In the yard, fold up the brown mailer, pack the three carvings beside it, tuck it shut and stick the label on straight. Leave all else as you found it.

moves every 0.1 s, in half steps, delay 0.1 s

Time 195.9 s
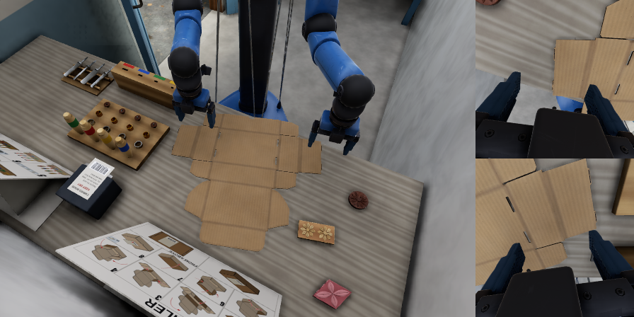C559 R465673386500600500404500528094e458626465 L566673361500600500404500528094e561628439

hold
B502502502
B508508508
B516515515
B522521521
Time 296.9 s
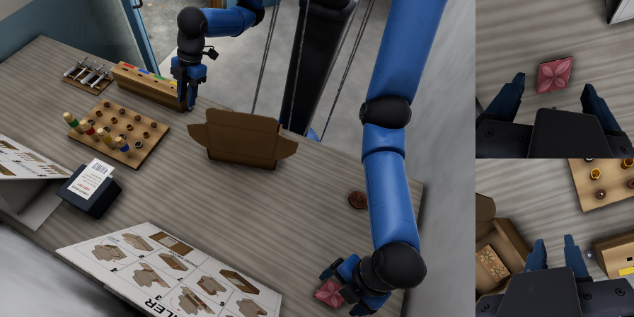C559 R458658393480593470418501557028e509634474 L558678262486598490439500579082e580618347

hold
hold
hold
L500518500
L500538500500498500500
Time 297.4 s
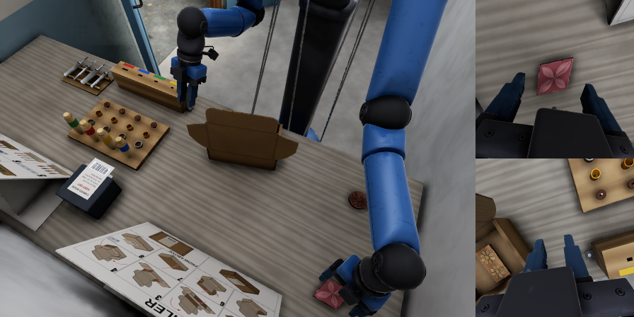C559 R458658393480593470418501557028e509634474 L557679262486598490439500579082e580618347

L499544502
L500540500498498499500
L500536500
L500528500500500500492
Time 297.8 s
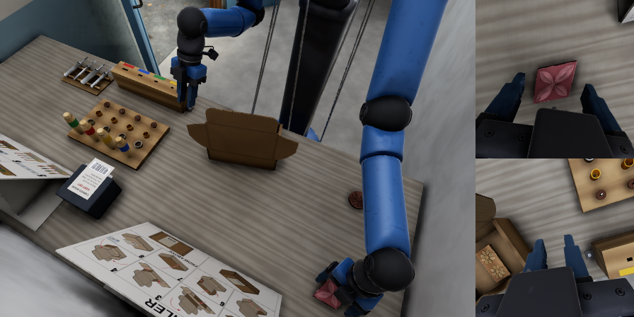C559 R458658393480593470418501557028e509634474 L557688262486598489438500579082e580617346

L500518500
L500508500
hold
hold
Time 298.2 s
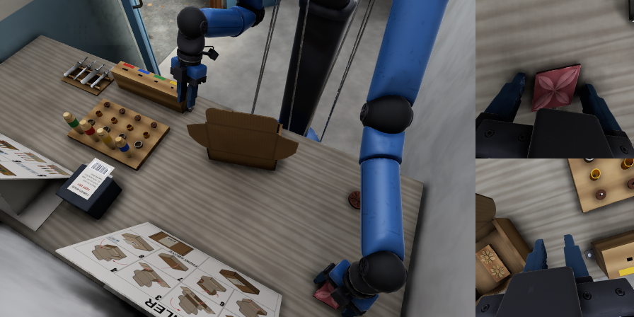C559 R458658393480593470418501557028e509634474 L557692262486598489438500579080e580616345

L500500500500500500460
L502500501500500500460
L500500500500500500460
L500500500500500500490
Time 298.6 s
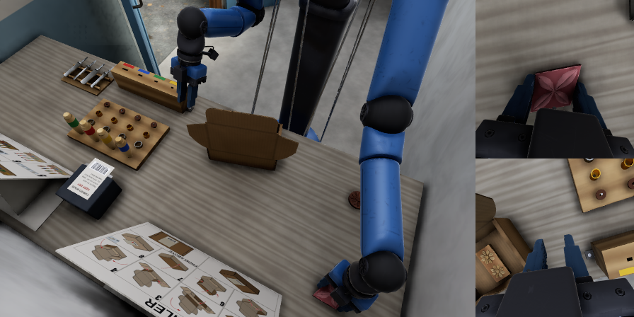C559 R458658393480593470418501557028e509634474 L557692262486598489438500579056e580616345

L500500500500500500490
L500500500500500500490
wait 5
L500488500
L500474500
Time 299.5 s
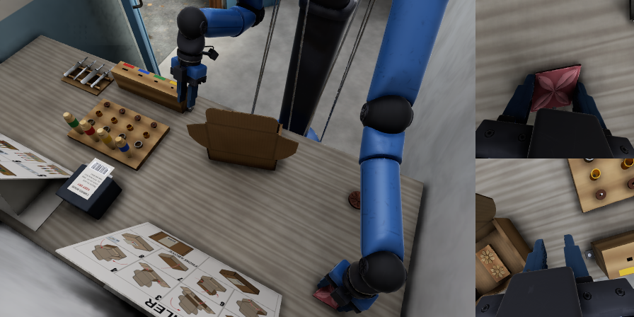C559 R458658393480593470418501557028e509634474 L557692262486599489438500579055e580616345

L499456502
L499446502
L502464501
hold
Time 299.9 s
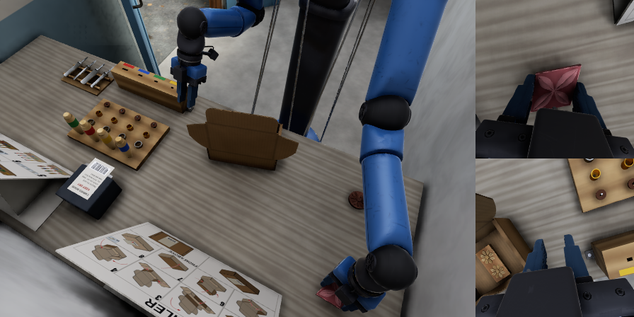C559 R458658393480593470418501557028e509634474 L557683262486598489438500579055e580618347

L500500500
hold
R500498500 L500498500
R500490500e500490500 L500488500e500490500
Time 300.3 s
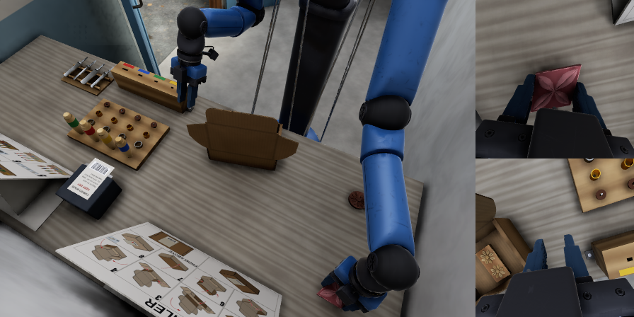C559 R458658393480593470418501557028e509634474 L557682262486598489438500579055e580618347

R500474500e500474500 L500472500e500474500
R500458500e499462497 L500458500e500462500
R499450502e497460496 L500450500e499460502
R501452503e499460497 L500452500e499460502
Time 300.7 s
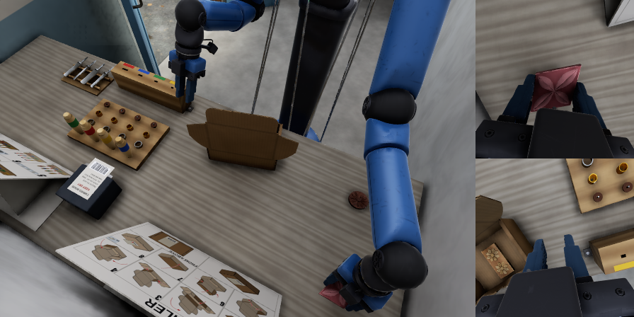C559 R458651393480593470418501557028e509629473 L557675262486598489438500579055e580613347

R500458500e500460500 L499458502e500460500
R500470500e503458504 L499470502e500460500
R500486500e502472505 L502486501e500472500
hold
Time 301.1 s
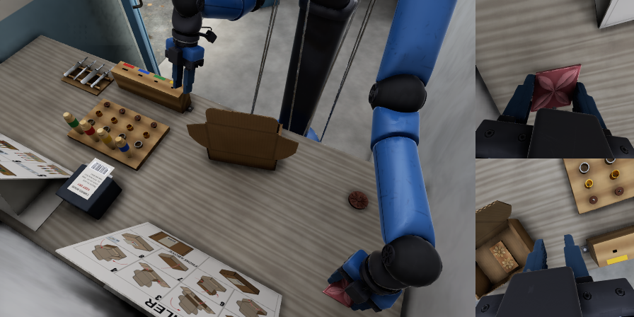C559 R458643393480593470418501557028e509620473 L557667262486599489438500579055e580604347

hold
hold
hold
hold
B498497505
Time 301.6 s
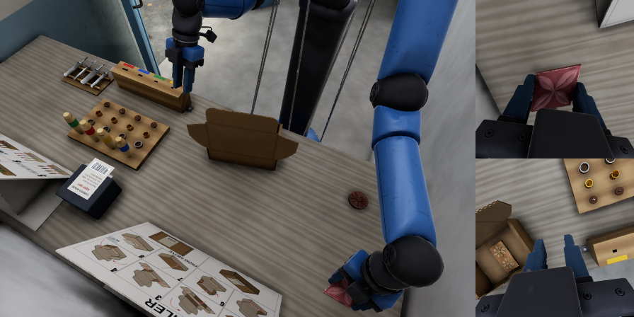C559 R458643393480593470418501557028e509619473 L557667262486598489438500579055e580603347

B492489513
B486481523
B482474532
B478468539
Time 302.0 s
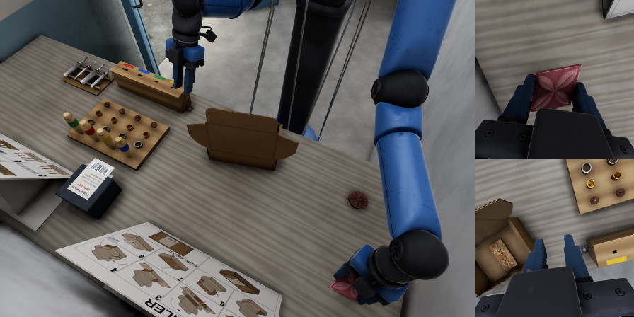C559 R459644393481593470416501554028e506619477 L563668266487599489435499576055e582603353

B475463544
B474460547
B474460548
B474461548
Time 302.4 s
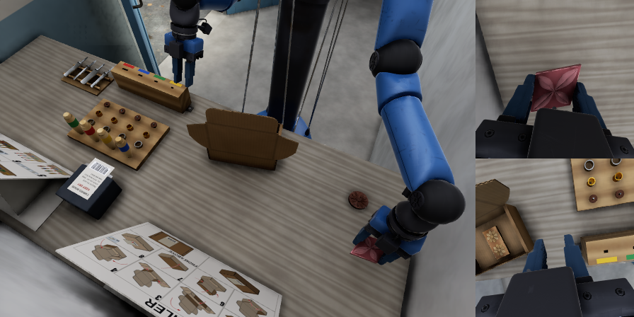C559 R458643399485593467410501543028e494619487 L578667287488598487426500567055e586603374

B476464544
B479468538
B482475531
B487482523
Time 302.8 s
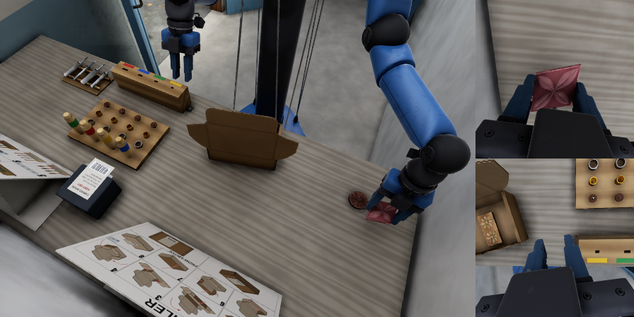C559 R457643404490593465405501530028e481619496 L591667309490598485417500556055e587603397

B493490513
L503504495
hold
hold
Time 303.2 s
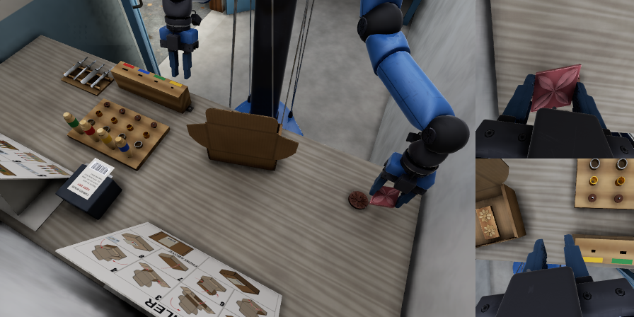C559 R456643406492593464403501526028e476619498 L594667317491598485415500552055e587603404

hold
hold
hold
hold
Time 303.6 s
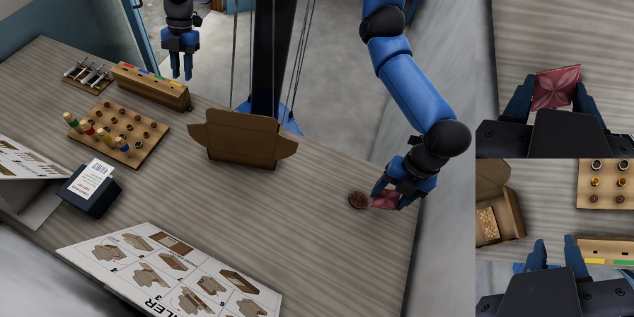C559 R457643405492593465403501526028e477619498 L595667316491598485415500553055e587603404

hold
hold
hold
L489498532502486501500
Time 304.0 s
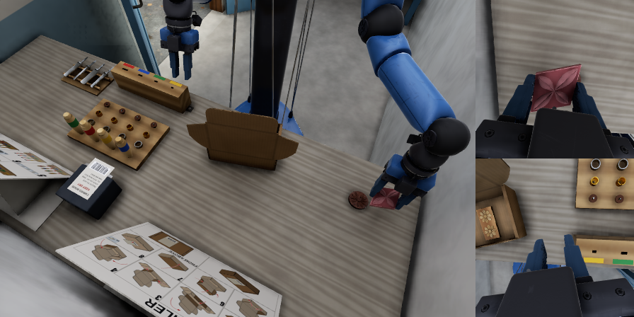C559 R457643405492593465403501526028e476619498 L595667316491598485415500553055e587603404

L476498568503470499500
L463498591503462499500
L454498600504456500500
L441500596504452500500
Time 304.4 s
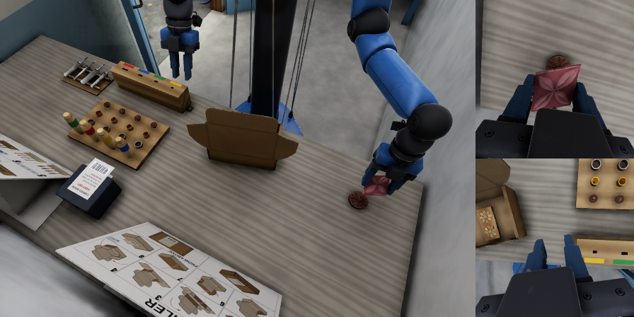C559 R457643405492593465403501526028e476619498 L590667328494599485407500536055e583611417

L428500585504452500500
L417500576504452500500
L411500570504452500500
L408500567502452501500
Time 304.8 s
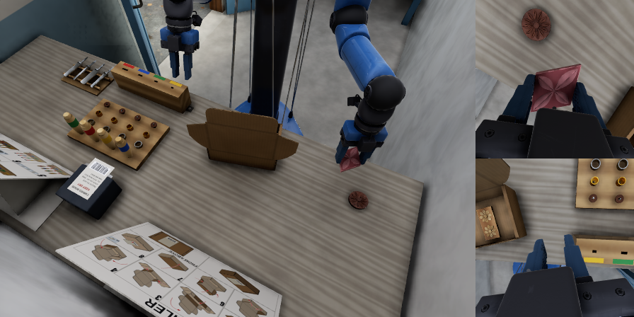C559 R457643405492593465403501526028e476619498 L575667348500599486400500500055e577618435

L408500567500452500500
L410500568500452500500
L408498567500452500500
L405498563500452500500
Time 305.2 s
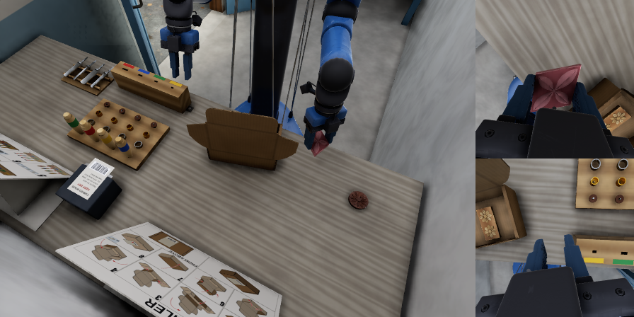C559 R457643405492593465403501526028e476619498 L555667362505599488407500464055e575620446

L403500555498454499500
L399500531498454499500
L397502506498454499500
L414512490498458499500
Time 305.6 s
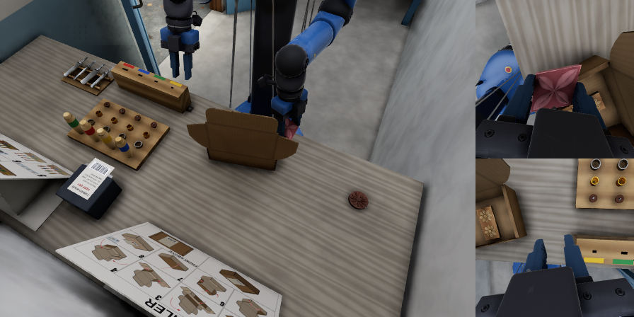C559 R457643405491593465403501526028e476619498 L534667374511599489426501433055e571620446

L440522482498466499500
L469518485497480501500
hold
L500498500
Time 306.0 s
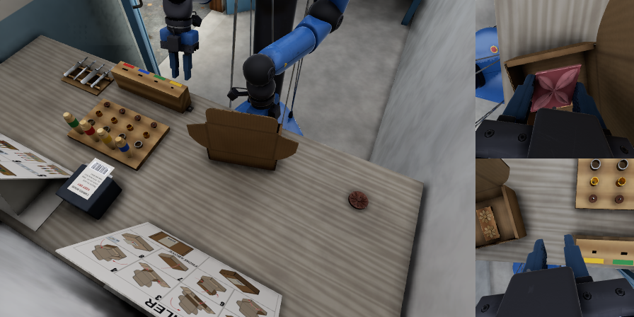C559 R456643405492593465403501526028e476619498 L520670371515598491445501417055e562617438

hold
hold
hold
hold
